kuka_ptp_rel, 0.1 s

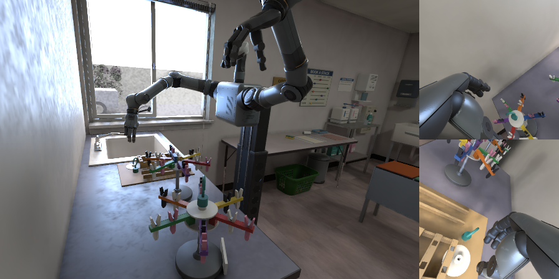R joints 94 50 -100 81 121 -42 -39, 660 -106 185, 5 -15 -99, 28 95 -13, 34, tips 17 21 124, 26 72 125, 6 72 125, -13 40 66. L joints 28 100 19 74 94 -101 -5, 440 606 580, 0 0 -100, -100 0 0, 96, tips 17 13 122, 29 -106 123, 6 -107 125, -18 -107 121. Torso joints 771. Base. Camera 781 1092 535, -44 -86 -28, -90 44 6

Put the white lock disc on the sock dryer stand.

R: PTP_REL {A1 -3.63, A2 -1.86, A3 1.49, A4 -3.48, A5 2.01, A6 0.61, A7 -3.32}
R: GRIP(34.1)
L: PTP_REL {A1 0.35, A2 0.29, A3 -0.65, A4 -0.20, A5 0.32, A6 0.20, A7 -0.08}
